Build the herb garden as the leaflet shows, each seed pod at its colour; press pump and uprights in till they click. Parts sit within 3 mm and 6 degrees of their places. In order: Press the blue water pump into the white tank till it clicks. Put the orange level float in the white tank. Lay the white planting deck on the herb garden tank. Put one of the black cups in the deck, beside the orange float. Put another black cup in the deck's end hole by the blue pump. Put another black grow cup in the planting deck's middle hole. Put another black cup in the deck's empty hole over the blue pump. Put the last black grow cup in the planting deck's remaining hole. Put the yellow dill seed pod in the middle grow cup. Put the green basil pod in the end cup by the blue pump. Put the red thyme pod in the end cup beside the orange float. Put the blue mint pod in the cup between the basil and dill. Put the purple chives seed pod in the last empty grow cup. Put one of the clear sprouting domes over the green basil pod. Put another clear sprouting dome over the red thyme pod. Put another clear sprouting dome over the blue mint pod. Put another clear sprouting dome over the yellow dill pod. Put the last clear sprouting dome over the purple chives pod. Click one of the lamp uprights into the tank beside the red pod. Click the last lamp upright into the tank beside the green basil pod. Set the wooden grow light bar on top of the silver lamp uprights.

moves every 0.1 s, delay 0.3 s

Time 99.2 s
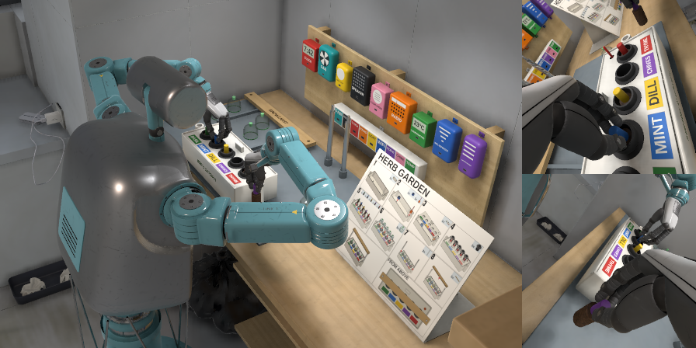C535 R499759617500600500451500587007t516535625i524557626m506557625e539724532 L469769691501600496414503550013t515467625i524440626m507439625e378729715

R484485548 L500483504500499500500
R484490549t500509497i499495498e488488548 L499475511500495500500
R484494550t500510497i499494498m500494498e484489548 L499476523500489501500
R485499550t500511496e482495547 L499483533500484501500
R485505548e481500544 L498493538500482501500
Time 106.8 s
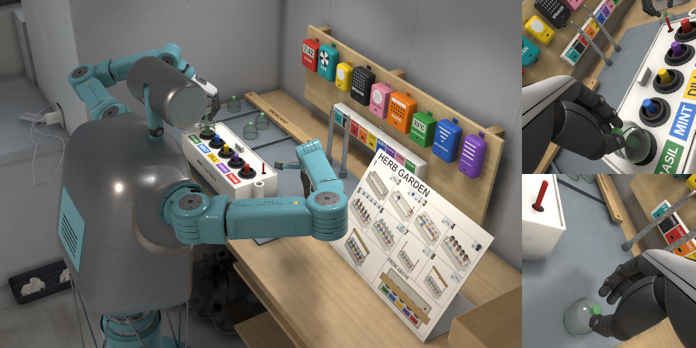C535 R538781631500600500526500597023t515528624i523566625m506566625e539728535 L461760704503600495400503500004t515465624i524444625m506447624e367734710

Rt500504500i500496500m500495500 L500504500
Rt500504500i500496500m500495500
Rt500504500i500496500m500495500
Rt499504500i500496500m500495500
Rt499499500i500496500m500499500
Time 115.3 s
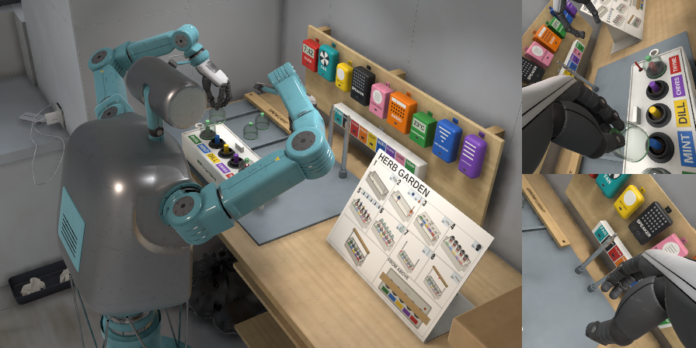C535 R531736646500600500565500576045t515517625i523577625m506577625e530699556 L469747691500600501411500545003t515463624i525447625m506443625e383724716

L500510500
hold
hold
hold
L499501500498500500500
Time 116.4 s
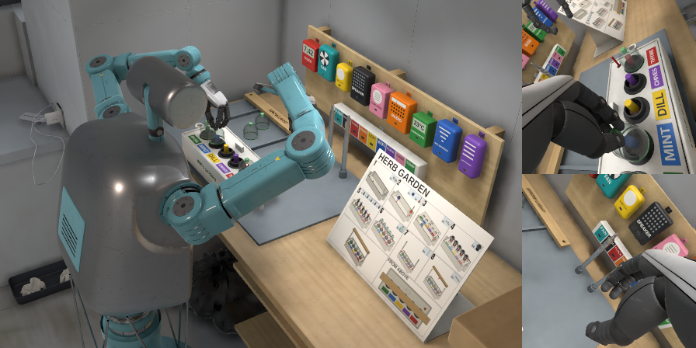C535 R531736646500600500565500576045t515517625i523577625m506577625e530699556 L468761690500600498413501550003t515463624i525447625m506443625e380728716

L500501500
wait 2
L500501500t500492497i498504498m500504498
Lt500497499i499501499m500502499
Lt500501500i500499500m500499500
Lt500501500i501499500
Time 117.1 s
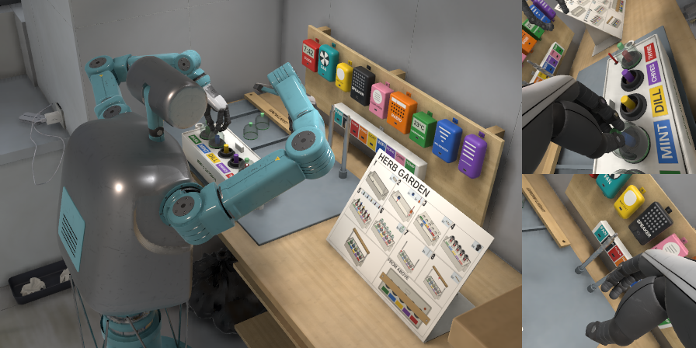C535 R531736646500600500565500576045t515517625i523577625m506577625e530699556 L468763690500600498413501550003t515463624i525447625m506443625e379729716

Lt500502500i500498500m500498500
Lt500502500i500498500m500497500
Lt500505500i500492500m500494500
L501499501t500510500i500485500m500489500
L504495507m501491500
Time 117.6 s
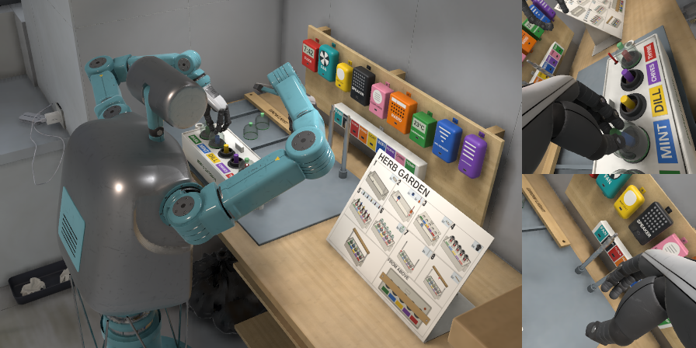C535 R531736646500600500565500576045t515517625i523577625m506577625e530699556 L468763690500600498413501550008t515466624i525445625m506441625e379729716

L509491515500501500500i499492500m501495500
L515494526500503500500
L521499536500505500500e521491506
L524504542500507500500e526490507
L524507543501507499500
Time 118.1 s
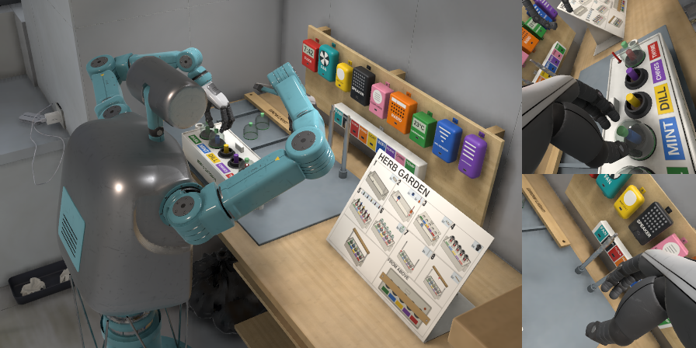C535 R531736646500600500565500576045t515517625i523577625m506577625e530699556 L471761694500600498414501551030t515476624i524431625m506430625e383728717

L525509543502507500500
L525509543502507500500
L524511542501508500500
L523514542501507500500
L522520539502507500500
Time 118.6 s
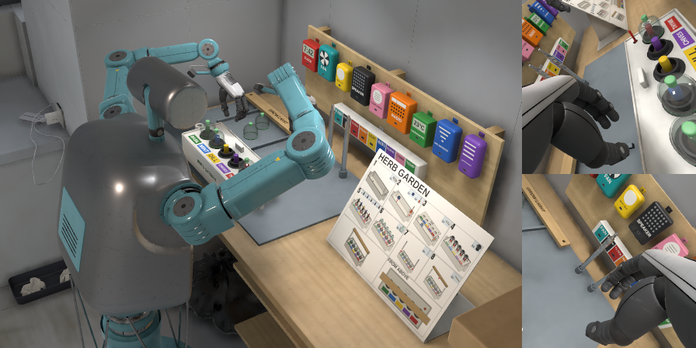C535 R531736646500600500565500576045t515517625i523577625m506577625e530699556 L484763716500600498421501561030t515476624i524430625m507430625e400724719

L519524533502506499500
L512525522
L506522512501501500500e516506497
L502513505
hold
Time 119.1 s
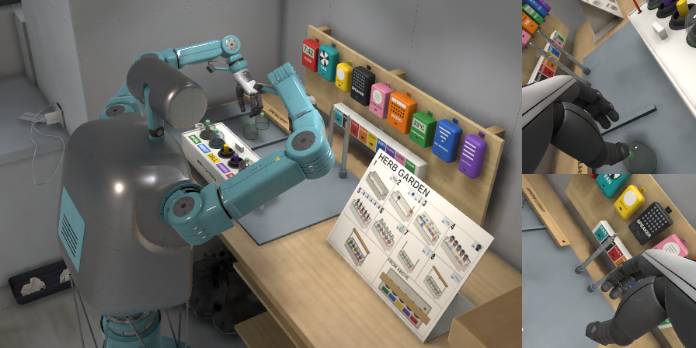C535 R531736646500600500565500576045t515517625i523577625m506577625e530699556 L495773735500600499429501571030t515476624i524430625m507430625e421728718

L500501500
hold
hold
L499506500t500494500i500505500m500505500
L499512500
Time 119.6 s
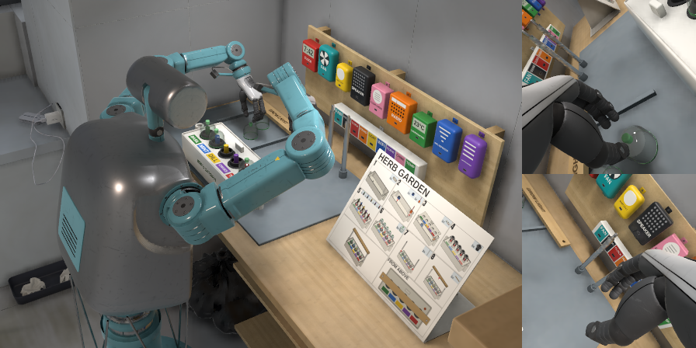C535 R531736646500600500565500576045t515517625i523577625m506577625e530699556 L496778737500600500430500571030t515476624i524430625m507430625e423729717

L499515500i500505500m500505500
L500513500t500495500i500505500m500505500
L500507500i500505500m500505500
Lt500496500i500505500m500505500
Lt500496500i500505500m500505500
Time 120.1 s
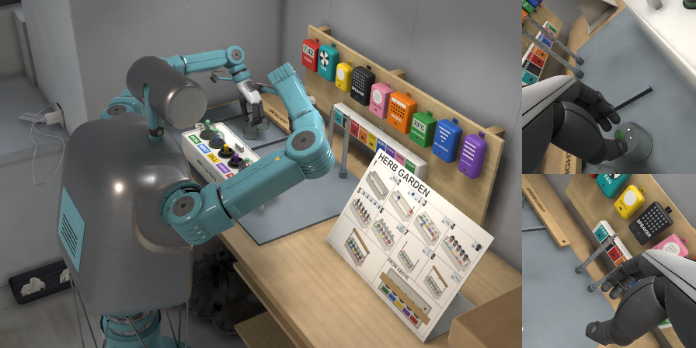C535 R531736646500600500565500576045t515517625i523577625m506577625e530699556 L495783737500600500430500571018t515470624i524436625m507436625e423731718

Lt500495500i500505500m500505500
Lt500495500i500506500m500505500
Lt500499500i500503500m500501500
L500501500t501495498i499502499m500502499
L500495499t501491497i499503498m499503498
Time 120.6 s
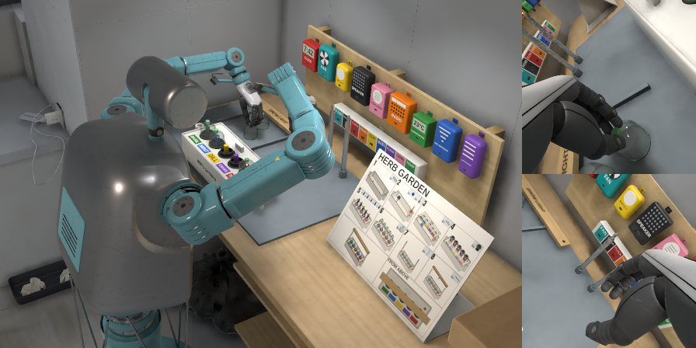C535 R531736646500600500565500576045t515517625i523577625m506577625e530699556 L495783737500600500430500571007t515465625i524443626m507443626e423731718

L500484499t502488496i499504498m499505497
R500500500 L499470495i499505498
L497460489t501489497i499506498m500505498
L494457480t501490497e481479501
L491459472i498507498
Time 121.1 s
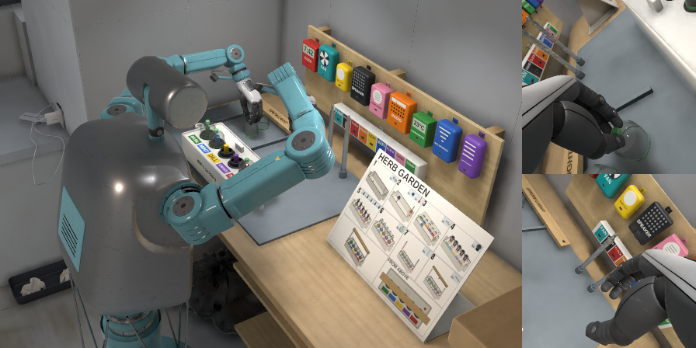C535 R531736646500600500565500576045t515517625i523577625m506577625e530699556 L495777736500600500429500571005t515463624i524443626m506444625e422729718

L489465464
L488473458
L487479454
L486483452
L485484451
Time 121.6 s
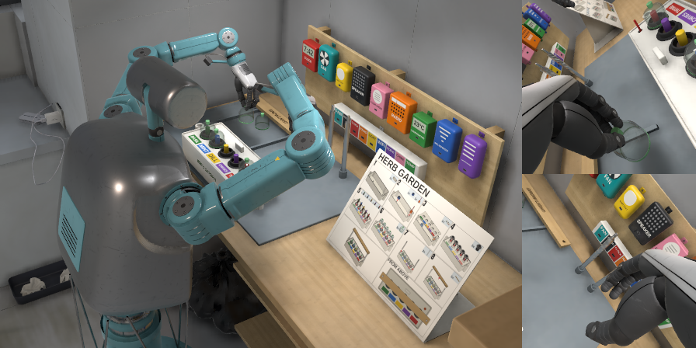C535 R531736646500600500565500576045t515517625i523577625m506577625e530699556 L490758720500600500429500571005t515463624i524443626m506444625e410721719

Re500500500 L486485451e483494498
L486487451e487494498
L485490451e489495498
L486500453e491497498
L487512458e492503500
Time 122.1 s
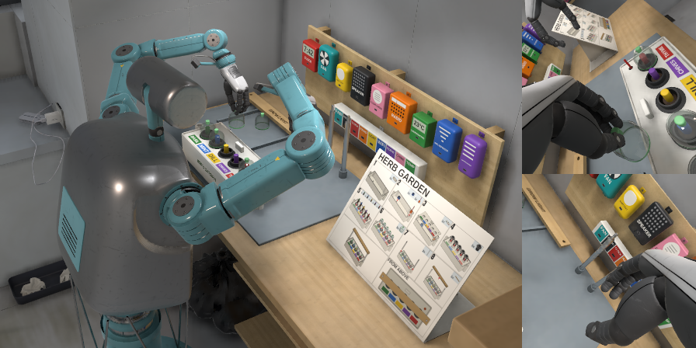C535 R531736646500600500565500576045t515517625i523577625m506577625e530699556 L483750695500600501429500571005t515463624i524443626m506444625e399719718

L491522468e495508501
L495525483e495508501
L498520494e496506501
L500510499
L500502500500501500500
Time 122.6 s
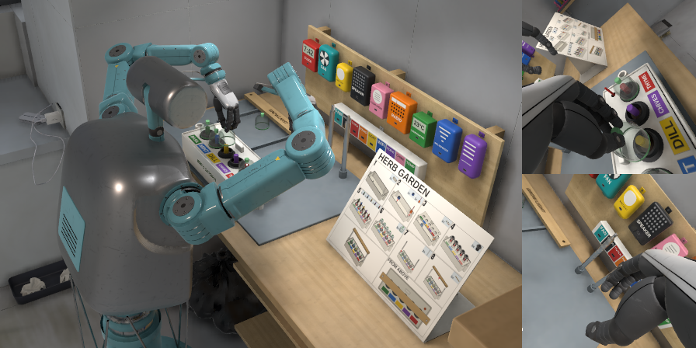C535 R531736646500600500565500576045t515517625i523577625m506577625e530699556 L477756677500600500429500571005t515463624i524443626m506444625e395720718

L500500500
hold
hold
Lt500490497m500504498
L500501501499500500500
L500502503496500500500
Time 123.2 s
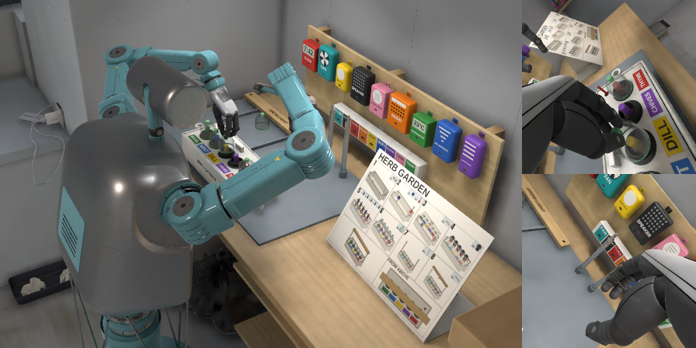C535 R531736646500600500565500576045t515517625i523577625m506577625e530699556 L477758676500600500430500571005t515463624i524443626m506444625e395721718

L500504503495499500500
L500507502
L500509500499500500500
L500509499
L500506500
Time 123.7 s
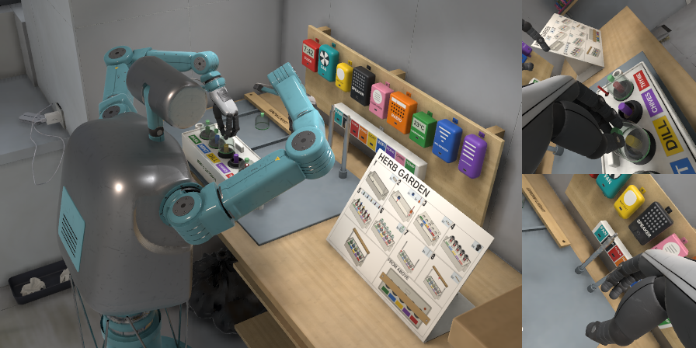C535 R531736646500600500565500576045t515517625i523577625m506577625e530699556 L477760677500600495429504571005t515464624i524443626m506444625e394723719

hold
hold
hold
Lt500495499i499503499m500502500
L500501500t500501500i500501500m500501500
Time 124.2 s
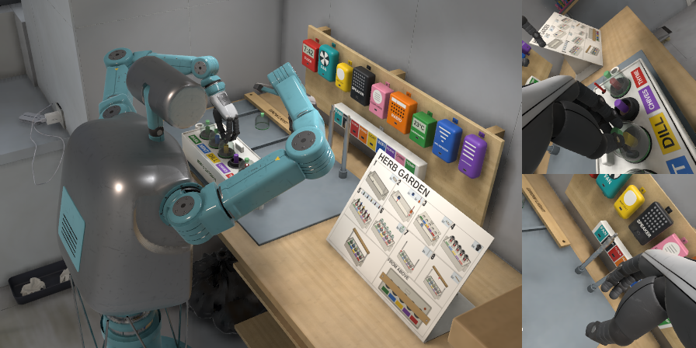C535 R531736646500600500565500576045t515517625i523577625m506577625e530699556 L477763677500600495430504571005t515464624i524443626m506444625e394724719

Li500499500m500499500
Lt500501500i500498500m500498500
Lt500502500i500497500m500497500
Lt500503500i500497500m500497500
Lt500508500i500491500m500490500
L500498500t501509500i500490500m500487500
L504490504m500491500
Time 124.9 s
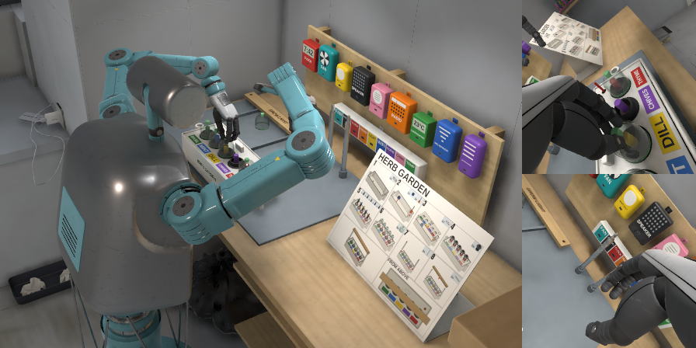C535 R531736646500600500565500576045t515517625i523577625m506577625e530699556 L477763677500600495430504571010t514466625i524441626m506442625e394724719

L510482511500499500500
L521487524501497500500
L531496536501494500500i500500499e520492502
L536507541501492500500
L537513542502491500500
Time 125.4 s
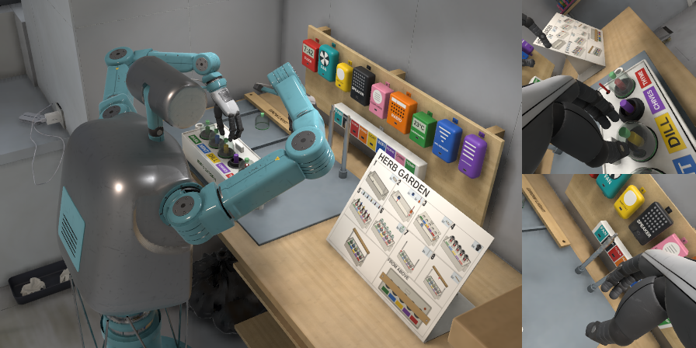C535 R531736646500600500565500576045t515517625i523577625m506577625e530699556 L480758680500600495429504570030t515475625i524430626m506430625e397722719

L536517541502491500500
L536518541502491500500
L536519542502492500500e532502497
L536519542502492500500
L536518541502491500500
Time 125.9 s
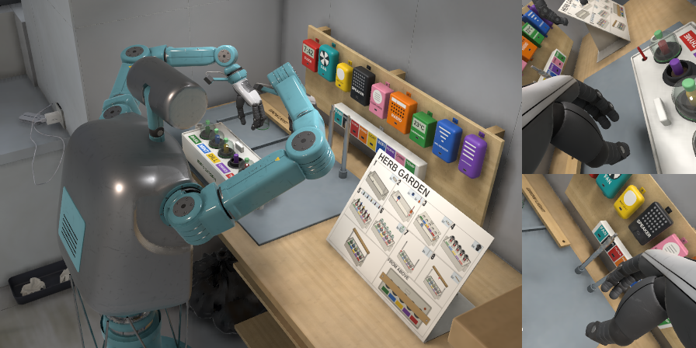C535 R531736646500600500565500576045t515517625i523577625m506577625e530699556 L498763701500600497420502560030t515476625i524431625m506430625e412722719

L534518539503492500500
L529515533502494500500
L521511524502496499500
L511506513501498499500
L504502505
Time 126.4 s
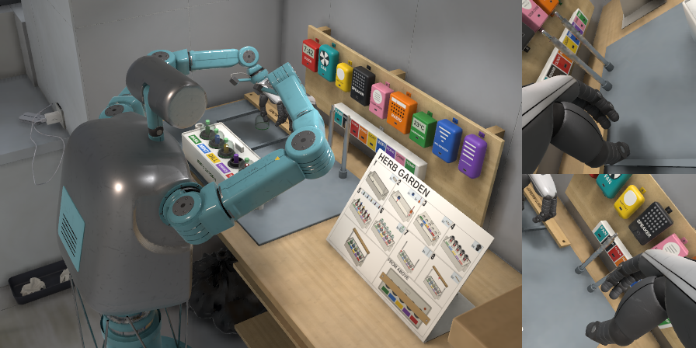C535 R532736646500600500565500576045t515517625i523577625m506577625e530699556 L517772722499600499412500548030t515476625i524431625m506430625e431726714

hold
hold
B501500501
B507499511
B518497528
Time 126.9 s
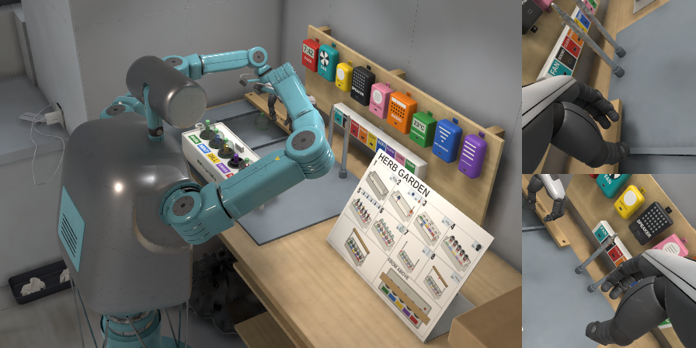C535 R531736646500600500565500576045t515517625i523577625m506577625e530699556 L521775726500600500411500546030t515476625i524431625m506430625e436727713

B529495544
B535494553
B534494553
B528495544
B517497527
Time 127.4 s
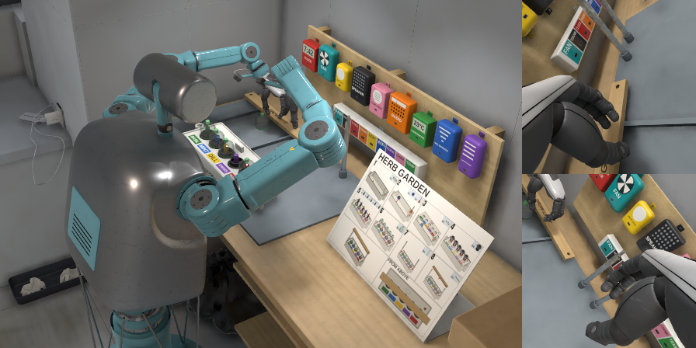C535 R533736664500600500556500583045t515517625i523577625m506577625e542699575 L513775743500600500406500535030t515476625i524431625m506430625e430727719

hold
hold
hold
hold
hold
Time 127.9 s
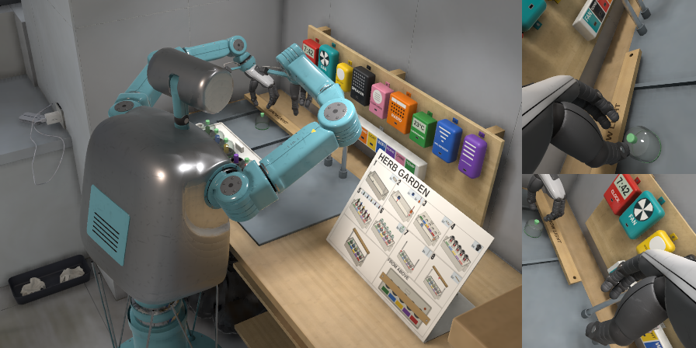C535 R533736678500600500548500588045t515517625i523577625m506577625e549699589 L506774754500600500404500526030t515476625i524431625m506430625e425727723

hold
hold
L500509500t500495500i500503500m500505500
L500518500t500494500i500504500
L500522500t500494500m500505500
L500520500t500495500i500504500m500505500
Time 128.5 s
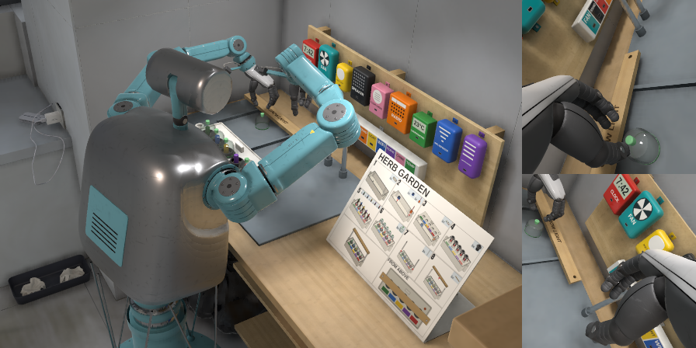C535 R533736677500600500548500588045t515517625i523577625m506577625e549699589 L506775754500600500404500526030t515476625i524431625m506430625e425728723

L500512500t500495500i500504500m500505500
Lt500495500i500504500m500505500
Lt500495500i500504500m500505500
Lt500495500i500504500m500505500
Lt500495500i500504501m500506500
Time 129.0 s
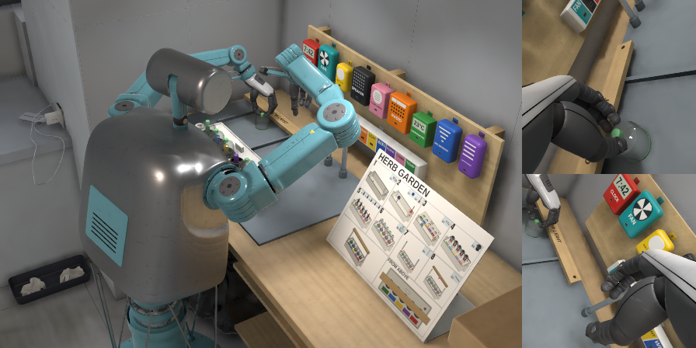C535 R533736677500600500548500588045t515517625i523577625m506577625e549699589 L506783754500600500404500526014t515467625i524437625m506439626e425731723

Lt500500499i500504500m500500499
Li500506500
R507500500500499500500 L499498495t500495498i500502499m500504498
R519500499500497500500 L497493485500502500500t500490498i499502499m500506499
R535500499500495500500 L495486473500505500500t501487498i499502499
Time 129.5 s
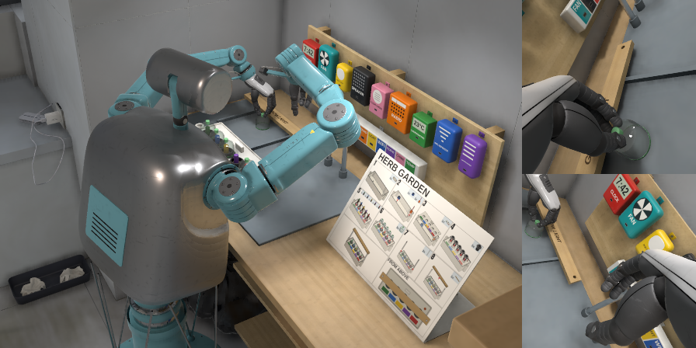C535 R533736677500600500548500588045t515517625i523577625m506577625e549699589 L506783754500600500404500526008t516465625i524442626m507442626e425731723

R548500499500493500500 L492480462500509500500t501489497m499505498e479486503
R555500498500492500500 L491477455500513500500i499505498m499505498e478485501
R557500498500491500500 L490476453499515500500t501490497i498508497e482487500
R552501498500492500500 L489476453499515500500t501491497i498510496
R541501499500495500500 L490475453499515500500t501491497i498510497
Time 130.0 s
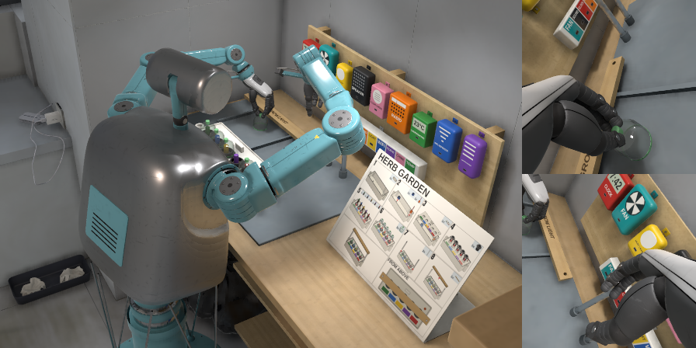C535 R549736677500600500541500591045t515517625i523577625m506577625e554705584 L503777741500600501406500535003t516461625i524440626m506446625e415726725

R526500499501497499500 L490475452499515501500t501490497i498508497
L490475452499515501500
R503500499 L490476452499515500500i498509497e498487498
R500500500 L490476452500515500500
L490476452500515500500
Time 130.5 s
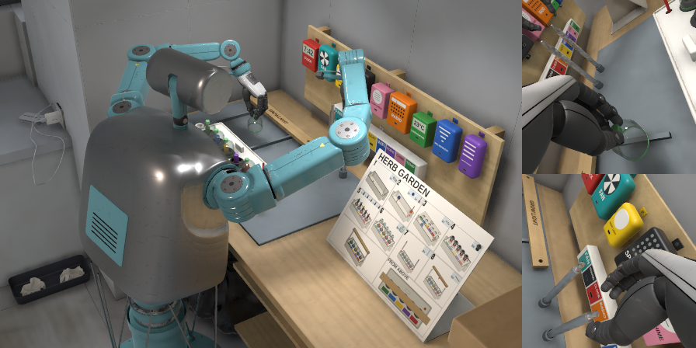C535 R569736676500600500531500595045t515517625i523577625m506577625e556709584 L497764717500600500419500559001t515460624i525440626m506448624e409721724

L490475453499515500500t501491497i497510497
L490476453499515500500
L490476453499515500500
Re500500499 L490480451499515501500t501493497i498509497m501499500e512486496
L489486450499515501500t501494498i498508497e513485495
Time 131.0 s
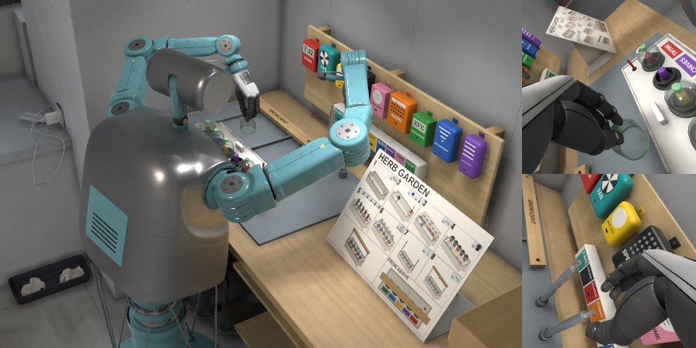C535 R570736676500600500531499595045t515517625i523577625m506577625e556709584 L492752692500600500438500578001t515460624i525440626m506448624e411715723

L490502454500514500500
L493522464500512500500m500498501
L496533477499509500500t501493498i498509497m500499501
L498532488499505500500
L499522496
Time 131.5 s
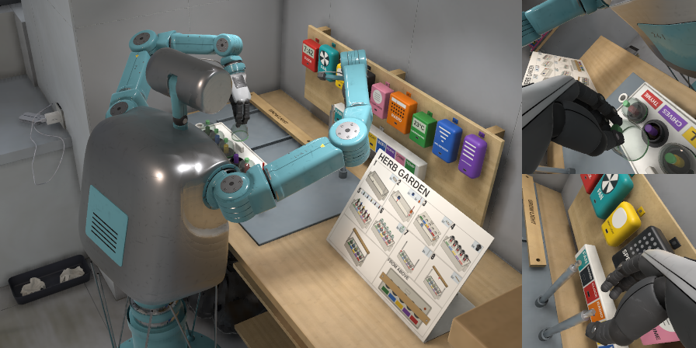C535 R569736676500600500531499595045t515517625i523577625m506577625e556709584 L486746667500600501460499592002t516461624i524440626m506448624e417711721

L499510499
hold
hold
hold
hold
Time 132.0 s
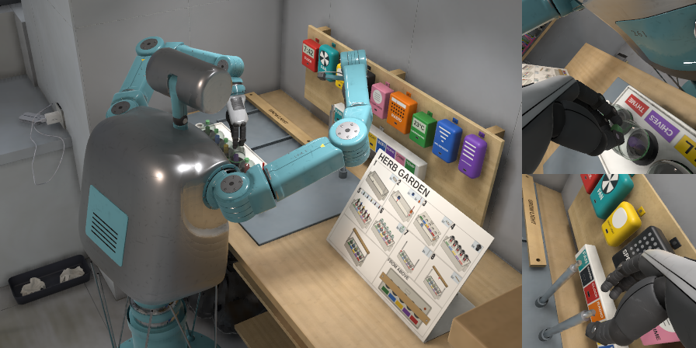C535 R569736676500600500531499595045t515517625i523577625m506577625e556709584 L485758662500600500466500594001t516461624i525440626m506448624e419716722

hold
R499499500
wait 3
L499501500503500501500
L498503499506500501500t501494498m500498501
L499507498e503494498
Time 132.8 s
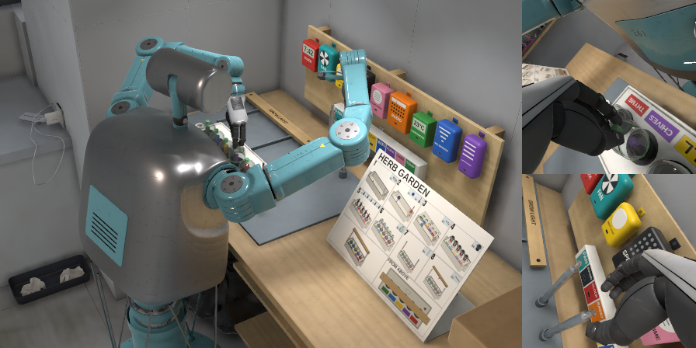C535 R569736676500600500531499595045t515517625i523577625m506577625e556709584 L485758662500600500466500594001t516461624i525440626m506448624e419716722

L499510499502500500500e502499499
L500511500e501501500
L500509500
hold
hold
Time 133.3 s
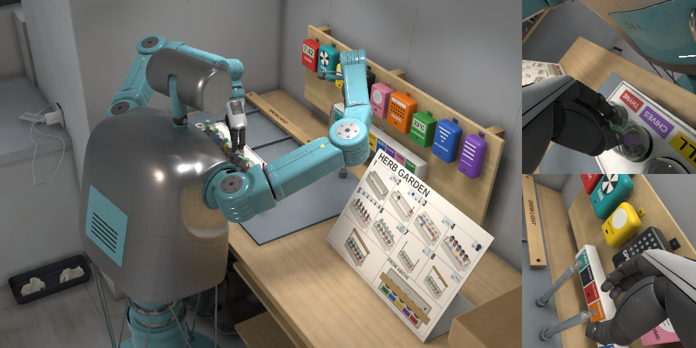C535 R569736676500600500531499595045t515517625i523577625m506577625e556709584 L485762662499600506466494594002t516461624i525440626m506448624e420714722

L500502500t502492498i498509497
Lt502491497i498510497m501499501
hold
hold
L499502500499500495500
L498502500498500491500
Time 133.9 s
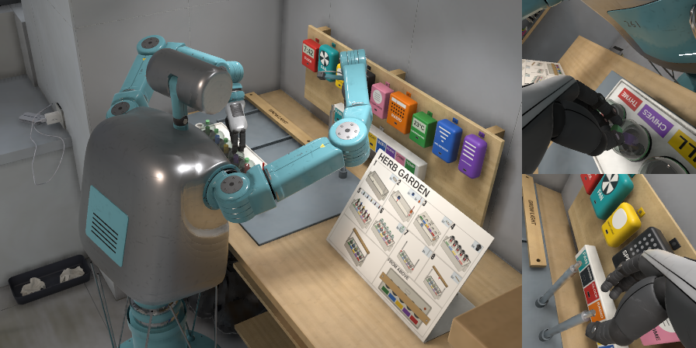C535 R569736676500600500531499595045t515517625i523577625m506577625e556709584 L485762662499600506466495594001t516461624i525440626m506448624e420714722

R500500500 L498502500498500493500
L499502500
hold
hold
hold
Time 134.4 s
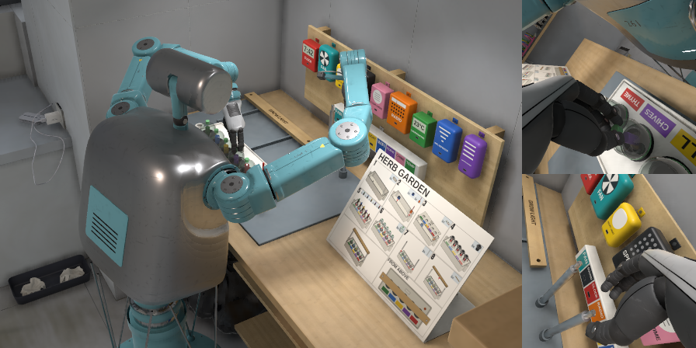C535 R569736676500600500531499595045t515517625i523577625m506577625e556709584 L484762662508600503466500594002t516461624i525440626m506448625e416717723

L499502500499500494500
L498502500499500490500
L498502500500500492500
hold
hold
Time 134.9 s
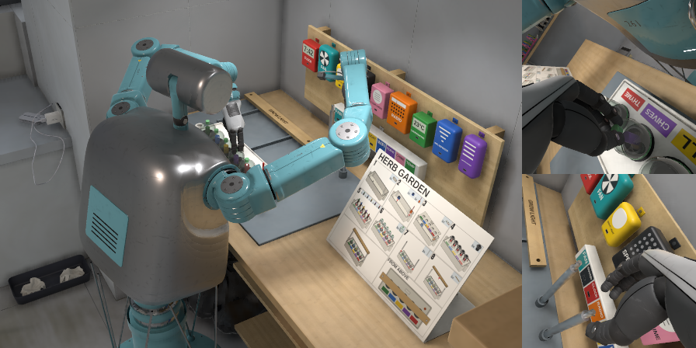C535 R569736676500600500531499595045t515517625i523577625m506577625e556709584 L485762662513599502466502594002t516461624i525440626m506448625e412718724

hold
hold
L499502500500500495500
L499502500500500491500
L499502500500500492500
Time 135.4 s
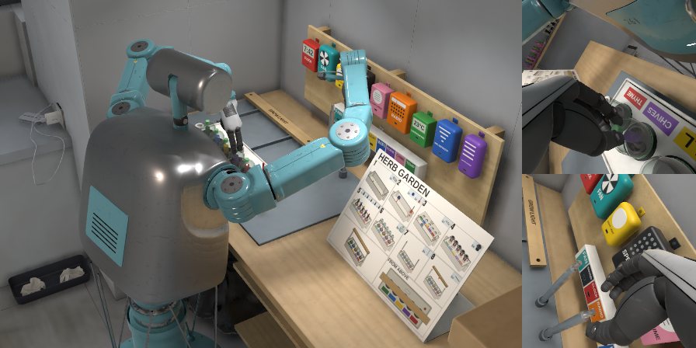C535 R569736676500600500531499595045t515517625i523577625m506577625e556709584 L484762662518598502466504594002t516461624i525440626m507448625e411718724

L500503500
L501503500
hold
Lm500501499
hold
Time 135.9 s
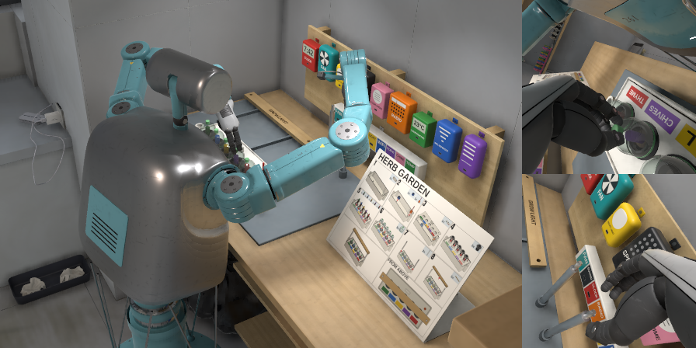C535 R569736676500600500531499595045t515517625i523577625m506577625e556709584 L484762662527596502466507594002t516461624i525440626m507447626e407720724

hold
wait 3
L501501502498500502500
L502499504497500504500
L502498505496500505500
L501498504496500504500t502493498i497509497
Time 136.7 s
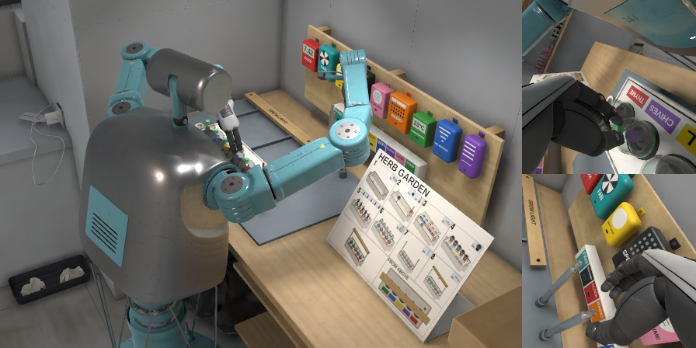C535 R569736676500600500531499595045t515517625i523577625m506577625e556709584 L484762662525597501466508594002t516461624i525440626m506447625e407721724

L501499502497500502500t501494498i497508497m500499499
hold
Lm500499500
hold
hold
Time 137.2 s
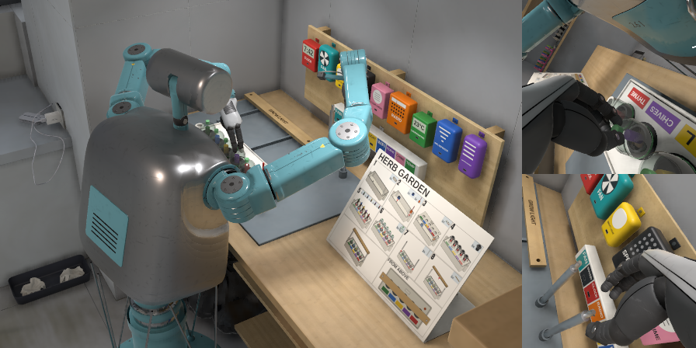C535 R569736676500600500531499595045t515517625i523577625m506577625e556709584 L485762664520598496466511593002t516461624i524440626m506447624e408722724

L501500501499500505500
L501500501498500509500
L500500501499500507500
L497501501
hold
hold
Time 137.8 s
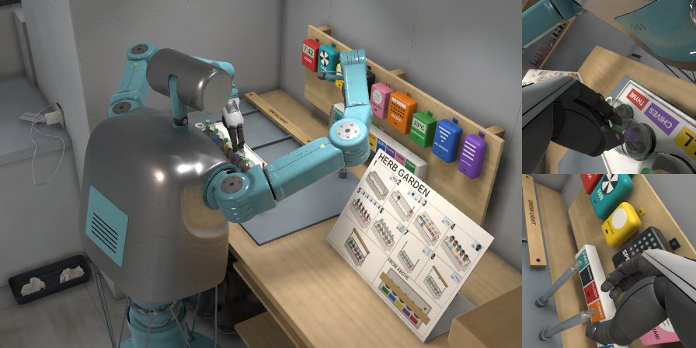C535 R569736676500600500531499595045t515517625i523577625m506577625e556709584 L485762664511599494465509593002t516461624i524439626m506448624e411721724

L502500500
L504500499
hold
hold
hold
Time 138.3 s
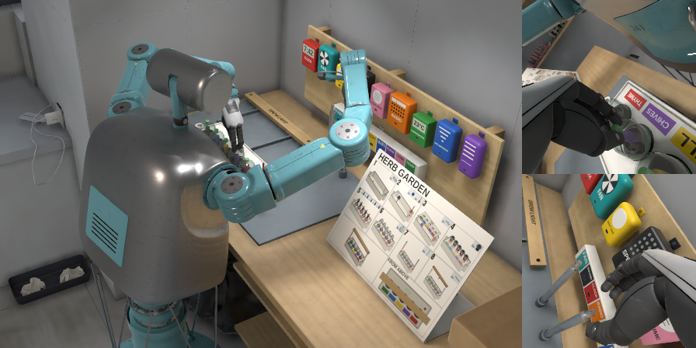C535 R569736676500600500531499595045t515517625i523577625m506577625e556709584 L485762664511599495465509593002t516461624i524440626m506448624e411721724

L500500500498500503500e503497499
L501500500497500506500
L502500501497500508500
L501501501497500508500
L501500500498500505500
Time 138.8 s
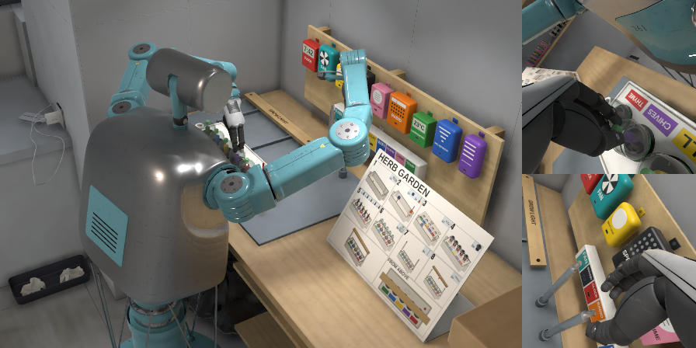C535 R569735676500600501531499595045t515517625i523577625m506577625e556709584 L485762664507599493465510593002t516461624i524440626m506448624e413720724

L500500500
hold
hold
hold
L499501499501500500500
L498501499502500500500
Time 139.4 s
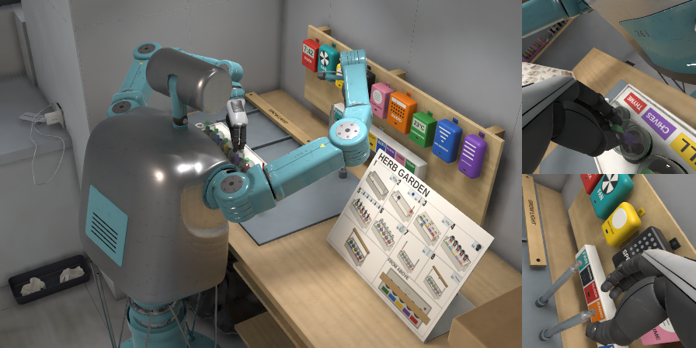C535 R569736676500600500531499595045t515517625i523577625m506577625e556709584 L485762664500599490464509593002t516461624i524440626m506448624e416721724

hold
L500500500
L501500500t500494499
L502501501
L502502501
L501502500
